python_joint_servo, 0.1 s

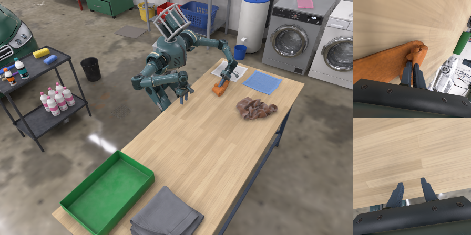R joints 121 73 -110 114 -78 95 -140, 387 -343 144, 1 0 -100, 0 -100 0, 42. L joints 68 46 -76 96 115 -60 30, 459 69 40, -9 -74 -66, -9 -66 75, 6. Torso joints 294. Base. Camera 1217 -1493 1350, -45 57 -69, 81 58 -4
right.servo_j([2.119, 1.278, -1.923, 1.995, -1.361, 1.661, -2.437])
right.gripper.move(0.042)
left.servo_j([1.191, 0.795, -1.334, 1.679, 2.008, -1.040, 0.520])
left.gripper.move(0.006)
torso.move(0.294)
base.move(0.000, 0.000, 0.000)

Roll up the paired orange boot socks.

left.servo_j([1.199, 0.787, -1.333, 1.680, 2.009, -1.048, 0.526])
left.gripper.move(0.005)
